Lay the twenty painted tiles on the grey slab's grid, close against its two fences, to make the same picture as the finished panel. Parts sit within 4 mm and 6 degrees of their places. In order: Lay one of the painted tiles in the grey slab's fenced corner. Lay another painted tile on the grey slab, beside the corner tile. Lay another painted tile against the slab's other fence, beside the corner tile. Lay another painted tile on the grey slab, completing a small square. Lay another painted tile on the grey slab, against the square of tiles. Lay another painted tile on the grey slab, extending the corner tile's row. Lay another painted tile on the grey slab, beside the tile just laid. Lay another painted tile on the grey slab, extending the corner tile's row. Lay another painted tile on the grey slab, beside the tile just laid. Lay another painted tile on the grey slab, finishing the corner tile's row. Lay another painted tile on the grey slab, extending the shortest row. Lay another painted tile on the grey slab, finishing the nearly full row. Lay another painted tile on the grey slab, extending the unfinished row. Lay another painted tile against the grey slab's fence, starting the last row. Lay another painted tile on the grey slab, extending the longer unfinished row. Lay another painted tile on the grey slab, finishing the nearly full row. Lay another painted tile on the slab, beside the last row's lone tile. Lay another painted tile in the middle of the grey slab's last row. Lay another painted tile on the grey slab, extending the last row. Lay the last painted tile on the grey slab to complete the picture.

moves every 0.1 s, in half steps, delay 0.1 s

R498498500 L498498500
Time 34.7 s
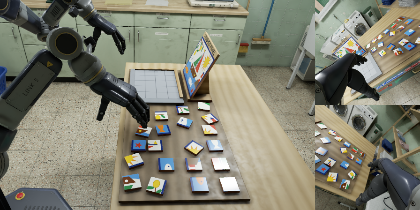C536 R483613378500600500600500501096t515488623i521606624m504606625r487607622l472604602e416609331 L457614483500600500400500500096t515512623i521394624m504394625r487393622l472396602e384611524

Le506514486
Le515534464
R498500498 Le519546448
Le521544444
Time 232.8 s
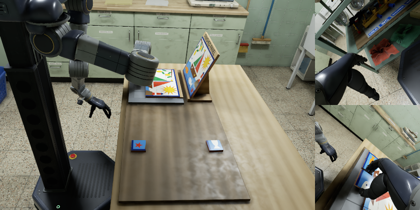C536 R485669528500600500495500600050t515512625i524578625m507578626r490542556l478542551e493602426 L421765566500600500400500495096t515512623i521394624m504394625r487393622l472396602e413657522

R498518500
R496526500
R498524500
R500518498t500506500i500497500m500497500
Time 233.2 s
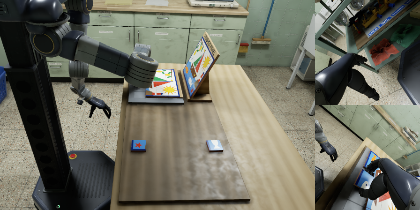C536 R485675528500600500495500600050t516512624i524578625m506577625r490543556l478542551e493605426 L421765566500600500400500495096t515512623i521394624m504394625r487393622l472396602e413657522

R502512498t499500500i500500501m501500500
R502504500502500500500t500498500i500502500m500502500e500500500
R500496500506498500500t500498500i500503500m500503500e499498492
R498492496512500499500t500497500i500504500m500504500
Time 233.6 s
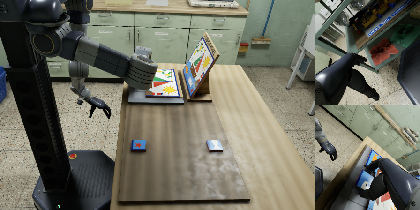C536 R486675528500600502494498600055t516510624i524580625m506579626r490543556l478542551e492605426 L421765566500600500400500495096t515512623i521394624m504394625r487393622l472396602e413657522

R494492494520500501500t500495500i500506500m500507500r500499502l500499501
R492492497524500502500t499498500r500500504l501498505
R494492506520500501500r500499504l500499503
R497494514514500501500r500498507l501498505
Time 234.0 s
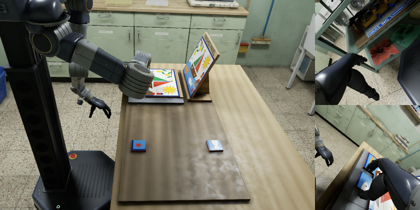C536 R485674528499599517494483598064t515507624i524585625m506586626r490542559l478541554e489611419 L421765566500600500400500495096t515512623i521394624m504394625r487393622l472396602e413657523

R503498522i500501500l500500503
R502500526
R499498522r500500502l500500502
R499498514r500500502
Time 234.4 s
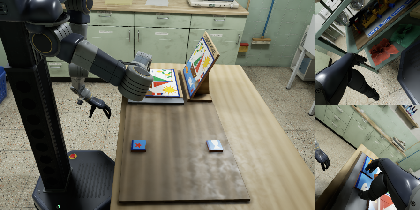C536 R486674533499598520494480598064t515507624i524586626m506586626r490540565l478540557e489612422 L421765566500600500400500495096t515512623i521394624m504394625r487393622l472396602e413657523

hold
Rt500501500l501500501
hold
Rt500502501
R498498496l500499501
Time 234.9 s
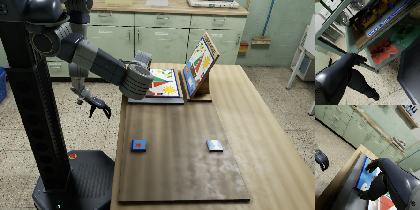C536 R486673534499598520494480598064t515506624i524586626m506586626r490540566l479540559e489612423 L421765566500600500400500495096t515512623i521394624m504394625r487393622l472396602e413657523

R499496490
R501484486498502500500
R503464486494504500500e510466493
R515458477490510499500e513454489
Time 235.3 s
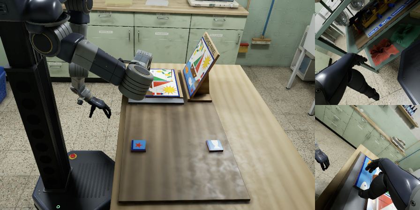C536 R486670531499598518496482598063t515508625i524586626m506586626r490540566l478539560e490609421 L421765566500600500400500495096t515512623i521394624m504394625r487393622l472396602e413657523

R531472458486518499500t500499499e506460476
R548486433484528501500e497464460
R562494414482534503500
R570498402484540503500
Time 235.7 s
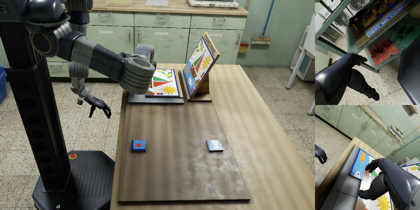C536 R499666515501600505519495598064t515507624i524586626m506586626r490540566l478539560e489601412 L421765566500600500400500495096t515512623i521394624m504394625r487393622l472396602e413657522

R575500397488542501500e472478434
R575500395492542501500e466482434
R577498395496542502500e460488433
R577498395498544500500e458494439
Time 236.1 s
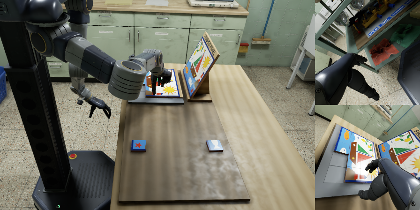C536 R513666495500600500546500589064t515507624i524586626m506586626r490540566l478539560e482597397 L421765566500600500400500495096t515512623i521394624m504394625r487393622l472396602e413657522

R577498395500544500500e459494447
R577498395500542500500e463492456
R577498395500542498500e466494464
R577498395498542498500e472498472
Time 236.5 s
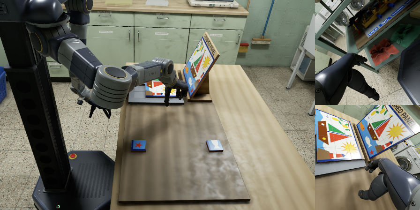C536 R531666471500600501572500569064t515507624i524586626m506586626r490540566l478539560e473596387 L421765565500600500400500495096t515512623i521394624m504394625r487393622l472396602e413657522

R575500395498542500500e477498479
R575500395500544500500e483498485
R577498397500544500500e492500494
R575498399500542500500e500502500
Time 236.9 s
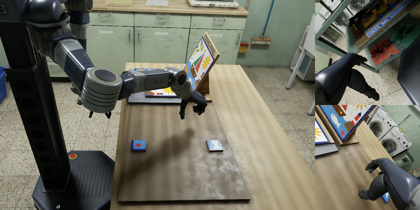C536 R548666448500600500591500542064t515507624i524586625m506586626r490540566l478539560e469596383 L421765565500600500400500495096t515512623i521394624m504394625r487393622l472396602e413657522

R570500402498540498500e502502502
R562506414498534498500e509506509
R550514431498528500500e513508513
R537520450500522500500e511512513
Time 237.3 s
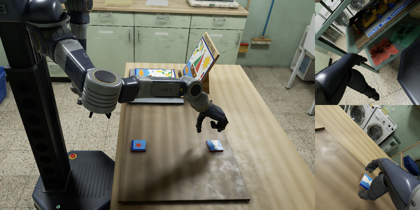C536 R562668429499600500598501517064t515507624i524586626m506586626r490540566l478539560e471597385 L421765565500600500400500495096t515512623i521394624m504394625r487393622l472396602e413657522

R522520469500514498500
R511514485498506498500
R502506496
hold
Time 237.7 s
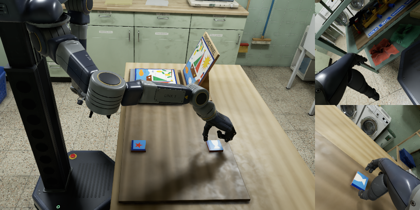C536 R565671424500600500599500511064t515507624i524586626m506586626r490540566l478539560e472599386 L421765565500600500400500495096t515512623i521394624m504394625r487393622l472396602e413657522

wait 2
R498498500
R498500500
R498514502500502500500
R500526502
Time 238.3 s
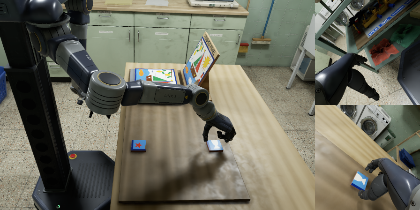C536 R565672424500600500599500511064t515507624i524586626m506586626r490540566l478539560e472600386 L421765565500600500400500495096t515512623i521394624m504394625r487393622l472396602e413657522

R500530502500502500500
R498528502t500505500i500496500m500496500
R498520502t500506500i500495500m500495500
R498512502t500506500m500495500
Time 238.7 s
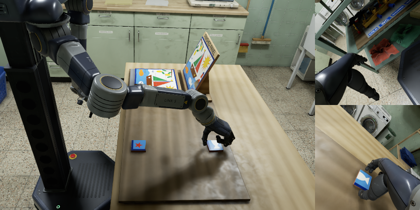C536 R565679424500600500600500510058t515510624i524583626m506583626r490540566l478539560e472603388 L421765565500600500400500495096t515512623i521394624m504394625r487393622l472396602e413657522

R498504502t500505500i500495500m500495500
Rt500504500i500495500m500495500
Rt500499500i500495500m500499500
Rt500504500i500499500m500499499r500500499
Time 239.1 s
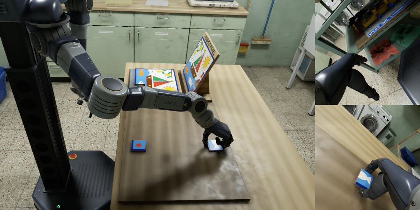C536 R565679424500600500600500510052t515512624i524579626m506580626r490540566l478539560e472604388 L421765565500600500400500495096t515512623i521394624m504394625r487393622l472396602e413657522

Rt500509500i499498500m500497499r500500497l501501498
Rt501514499i499497500m500495499
Ri499496499r500500497l501501497
Ri500493499m500493499r500500497l501500497
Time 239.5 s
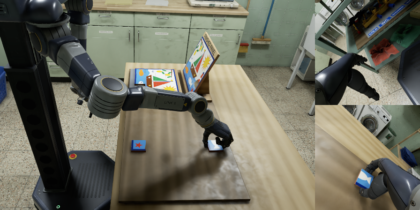C536 R565679424500600500600500510051t515514624i524580626m506580625r490540564l479540558e472604388 L421765565500600500400500495096t515512623i521394624m504394625r487393622l472396602e413657522

R498498502r500500497
Rr500500497l500500498
Rr500500497l500500498
R498496502
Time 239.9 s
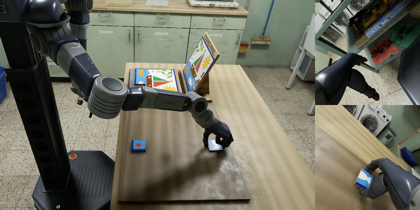C536 R565679424500600500600500510050t516514624i524579625m507579625r490540561l479540555e472604388 L421765565500600500400500495096t515512623i521394624m504394625r487393622l472396602e413657522

Rt500512499r500501497l500501498
R498498502
R496486504
R491464509r500501499l500501498e499478492
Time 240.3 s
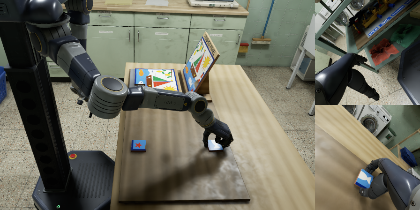C536 R565679425500600500600500510051t515514625i524579625m507579625r490541558l478541553e472604388 L421765565500600500400500495096t515512623i521394624m504394625r487393622l472396602e413657522

R479446523e493462484
R457440545e491460481
R438450568500502500500r500501499e491470485
R422470587e493488492
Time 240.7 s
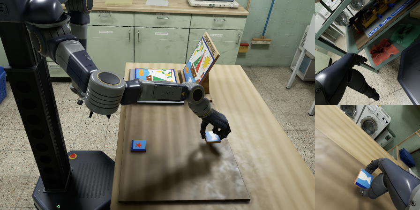C536 R559668431500600500600500509051t515514625i524579625m507579625r490541557l478542551e470596384 L421765565500600500400500495096t515512623i521394624m504394625r487393622l472396602e413657522

R412488597e500500500
R407496602e509512511
R407498604500502502500e519522521
R407500604e528524532
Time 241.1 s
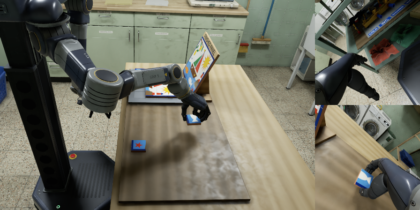C536 R538666455500600500600500508051t515514625i524579625m507579625r490542556l478542551e472598386 L421765566500600500400500495096t515512623i521394624m504394625r487393622l472396602e413657522

R405500606e537524544
R405500604500502500500e544526559
R405500604e548530571
R407498602e549530585
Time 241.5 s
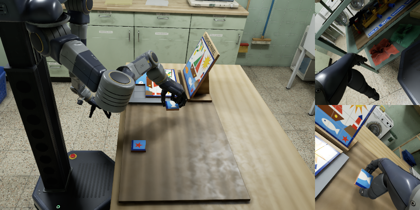C536 R520666475501600500600499507051t515514625i524579625m507579625r490542556l478542551e481604398 L421765566500600500400500495096t515512623i521394624m504394625r487393622l472396602e413657522

R407498602e546534599
R407500602500502500500e543532615
R407500600e532532624
R412500597e520532626
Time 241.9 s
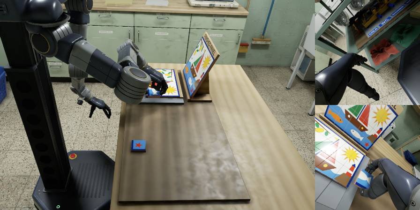C536 R500666497501600500600499506051t515514625i524579625m507579625r490542556l478542551e490611422 L421765566500600500400500495096t515512623i521394624m504394625r487393622l472396602e413657522

R420504585e507528615
R435510570t502513499r499501499e498522596
R453512549e494516568
R470512530e493512542
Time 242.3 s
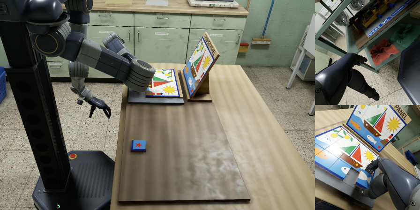C536 R484667515501600500600499506050t516514625i524579625m507579625r490543556l478542551e490616444 L421765566500600500400500495096t515512623i521394624m504394625r487393622l472396602e413657522

R485508515502502502500e495508520
R494504504
hold
hold
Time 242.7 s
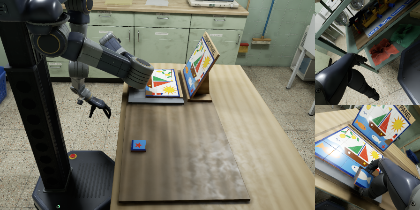C536 R482669518500600500600500505050t516514625i524579625m507579625r490543556l478542551e489617446 L421765566500600500400500495096t515512623i521394624m504394625r487393622l472396602e413657522

Rt500513498
hold
hold
hold
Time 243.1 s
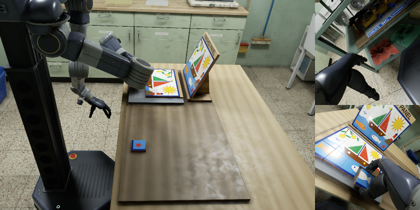C536 R482669518500600500600500505050t516514624i524579625m507579625r490543556l478542551e489617446 L421765566500600500400500495096t515512623i521394624m504394625r487393622l472396602e413657522

hold
R500514498500498498500
R500526498
R498528498
R498522500t500509499i499496500m500495499
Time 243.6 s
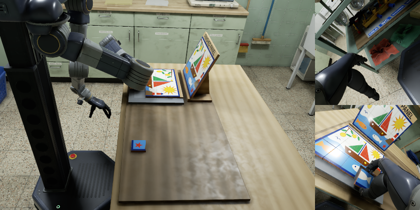C536 R482673517500600500600500506050t516514624i524579625m507579625r490543556l478542551e488619445 L421765566500600500400500495096t515512623i521394624m504394625r487393622l472396602e413657522

R498514502t500503500i500499500m500498500
R498506504t500499500i500501500m500501500
R496498502500500496500t500498500i500502500m500502500
R496492500501500490500t500497500i500503500m500504500
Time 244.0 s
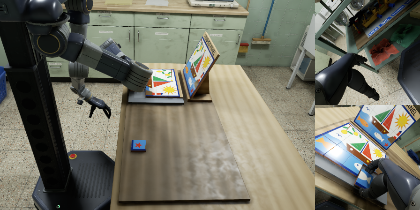C536 R482675518501600500600499506053t516512625i524580626m507580626r490543556l478542551e488620446 L421765566500600500400500495096t515512623i521394624m504394625r487393622l472396602e413657522

R494490498501500482500t500496500i500504500m500504500e503492518
R494490496502500476500t500496500i500505500m500505500r500498504l500499504
R502492494501500478500r500499504l500499503
R510494497501500484500t499499500r500498507l501498506
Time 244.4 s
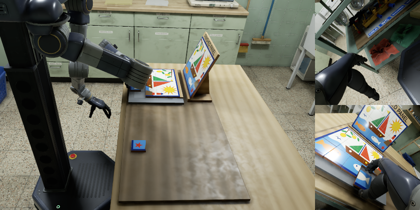C536 R482674518515599501599485506062t516508625i524585626m507585626r490542558l478541552e488619450 L421765566500600500400500495096t515512623i521394624m504394625r487393622l472396602e413657522

R520498501501500490500l501500503
R526500504r500500504l500500503
R524502504r500500502l500500502
R516502503r500500502
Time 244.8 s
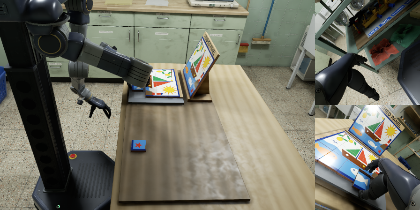C536 R487673518520598501598479505064t515507625i524586626m507586626r490541563l478540557e489618449 L421765566500600500400500495096t515512623i521394624m504394625r487393622l472396602e413657522

R508500501r500500502
Rr500500502l501500501
hold
hold
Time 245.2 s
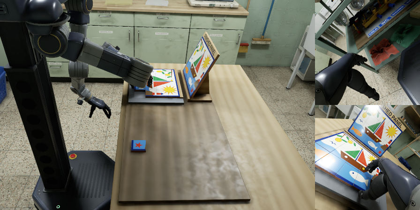C536 R489674519520598502598480506065t515506624i524586626m507586626r490541566l479540559e489618449 L421765566500600500400500495096t515512623i521394624m504394625r487393622l472396602e413657522

R492498497t500502500l500499501
R486494497e501494508
R490474495500498504500
R503456490497494508500
R521462477497484512500t500499500
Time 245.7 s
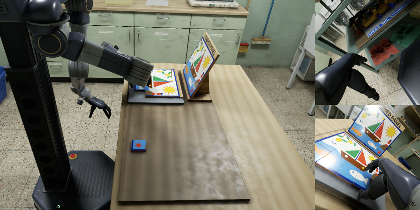C536 R487670518518598501598482507063t515508624i524586626m507586626r490541566l478539560e490615447 L421765566500600500400500495096t515512623i521394624m504394625r487393622l472396602e413657522

R537476460497472516500
R546468439497460518500e511438364
R551452421497452518500e492422341
R546448407495448514500e467416330
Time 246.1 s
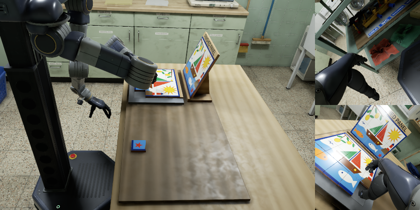C536 R496663508506600501595494530064t515507624i524586626m507586626r490541566l478539560e492603420 L422765566500600500400500495096t515512623i521394624m504394625r487393622l472396602e413657522

R537452396496448508500e440414334
R525466385498448504500e414416346
R515482383500450502500e394420365
R505494396500456500500e402428402
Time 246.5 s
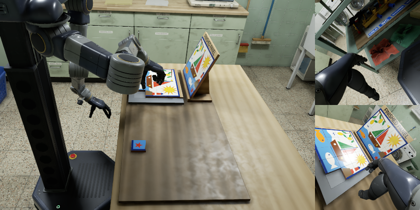C536 R503654485500600499577500564064t515507624i524586626m507586626r490541566l478539560e474585387 L421765566500600500400500495096t515512623i521394624m504394625r487393622l472396602e413657522

R496504412500462500500e423418443
R493510419500466500500e436420466
R493512425500470500500e442456472
R490516429500472500500e434520460
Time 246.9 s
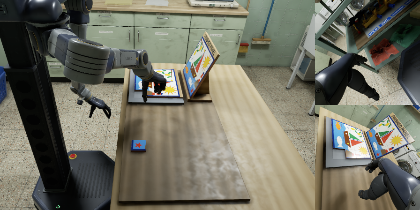C536 R502655465500600500556500583064t515507624i524586626m507586626r490541566l478539560e459570377 L421765566500600500400500495096t515512623i521394624m504394625r487393622l472396602e413657522

R488518431500470500500e425574451
R481524421500464500500e405614452
R474532402500456500500e400614468
R471534396500454500500e415578483
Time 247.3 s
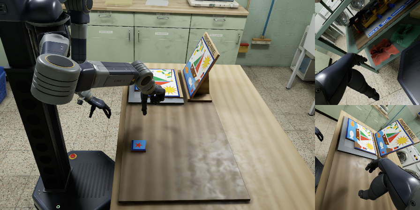C536 R499660448500600500535500594064t515507624i524586626m507586626r490541566l478539560e439591368 L421765565500600500400500495096t515512623i521394624m504394625r487393622l472396602e413657522

R470532400500454500500e444544494
R475528412498460500500e466524498
R478524428498468500500e480510499
R483522449498476500500
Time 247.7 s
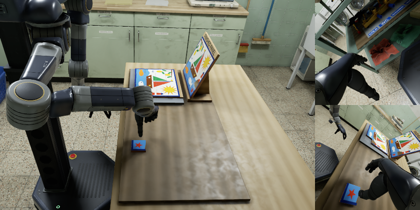C536 R494667427501600501505499600064t515507624i524586626m507586626r490541566l478539560e429598367 L421765565500600500400500495096t515512623i521394624m504394625r487393622l472396602e413657522

R490522469498484500500
R495516484
hold
R498500500498498500500
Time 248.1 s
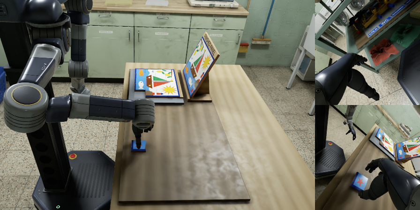C536 R492671420501600501496499600064t515507624i524586626m507586626r490541566l478539560e429599367 L421765565500600500400500495096t515512623i521394624m504394625r487393622l472396602e413657522

hold
hold
R498508502
R498522502
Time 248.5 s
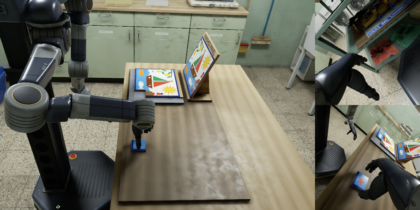C536 R492671420501600500495500600064t515507624i524586626m507586626r490541566l478539560e429600367 L421765565500600500400500495096t515512623i521394624m504394625r487393622l472396602e413657522

R498530502
R498530504m500499500
R498524502t500505500i500496500m500495500
R498514502
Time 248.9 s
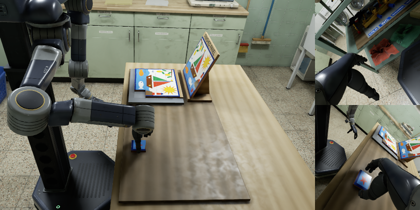C536 R492678421500600500495500600064t515507624i524586626m507586626r490541566l478539560e429604368 L421765565500600500400500495096t515512623i521394624m504394625r487393622l472396602e413657522

R498506502498502500500i500495500m500495500
Rt500504500i500495500m500495500e504496500
R498500502500500500500t500504500i500495500m500495500
Rt500499500i500495500m500498500
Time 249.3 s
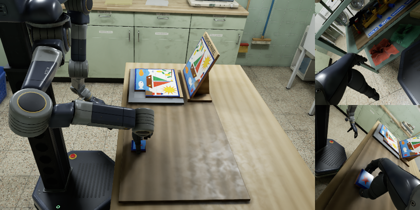C536 R492679421500600500496500600053t515512625i524580626m507580626r490541566l478539560e430604368 L421765565500600500400500495096t515512623i521394624m504394625r487393622l472396602e413657522

Rt500502500i500499500
R498498500t500507500i499498500m500497499r500500499l501500499
Rt501512499i499497500m500495499r500500497l501500497
R498484506t501513498i499495499
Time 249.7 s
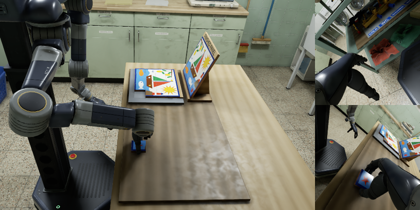C536 R492679420500600500496500600051t515513625i524579626m507579626r490541564l479539558e430604368 L421765565500600500400500495096t515512623i521394624m504394625r487393622l472396602e413657522

R497462514i500493499m500493498r500500497e502474494
R496446534t500512499r500500497l501501497
R494438564
R494450594r500500497
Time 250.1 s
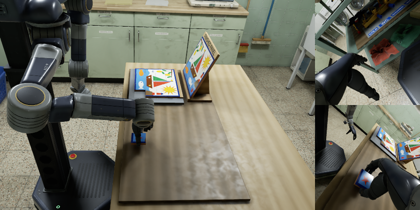C536 R491669428500600500496500600051t515513624i524578625m507578625r490540561l479540555e431598367 L421765565500600500400500495096t515512623i521394624m504394625r487393622l472396602e413657522

R493474618m499494499r500501497l500500498e561488510
R490490632e579492517
R489496636r500501497l500500498e594498530
R489498638e604504543
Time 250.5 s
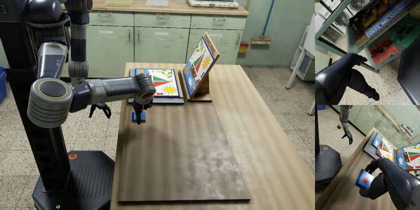C536 R490666455500600499495501600050t515513625i524578625m506578625r490541558l479540553e448596371 L421765565500600500400500495096t515512623i521394624m504394625r487393622l472396602e413657522

R489498640e613500557
R489500636r500501498l500501499e614500573
R490502630e605502583
R491504614e587506584
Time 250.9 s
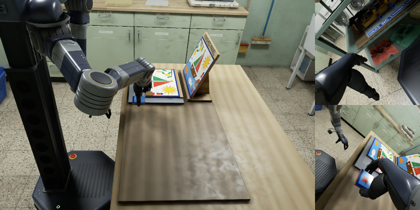C536 R488666484500600499495501600050t515513625i524578625m506578625r490542556l478541551e472596386 L421765566500600500400500495096t515512623i521394624m504394625r487393622l472396602e413657522

R492508594e565510574
R496512566r499501500l500501500e542514557
R498514538e524512538
R497510518502498500500
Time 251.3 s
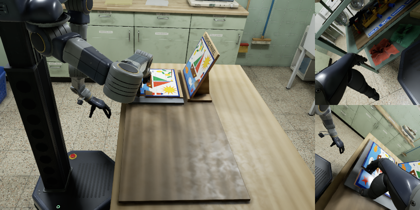C536 R487669499500600499495501600050t515513625i524578625m506578625r490543556l478541551e483598399 L421765566500600500400500495096t515512623i521394624m504394625r487393622l472396602e413657522

R498504506
hold
hold
R498512500
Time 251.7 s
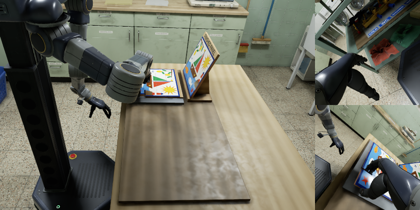C536 R487670500500600500495500600050t515513625i524578625m506578625r489543556l478542551e483599400 L421765566500600500400500495096t515512623i521394624m504394625r487393622l472396602e413657522

R498524500
R498526500
R500522500t501510499i499496499m500495499
R502514500500498498500t500503500i500499500m500498500
